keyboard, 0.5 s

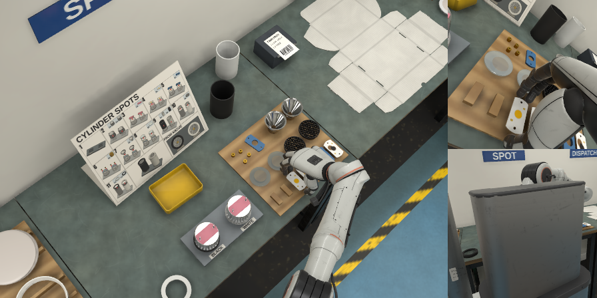R 314 1539 658, -1 100 1, -62 -1 79, 76, tips 21 18 177, 34 115 178, 9 115 178, -14 57 93, -30 55 85. Base. Camera 1566, 4 89 45, 100 -4 0

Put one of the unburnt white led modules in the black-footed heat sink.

> f4 x15 thumb 0 10 0 index 0 -5 0 middle 0 -10 0
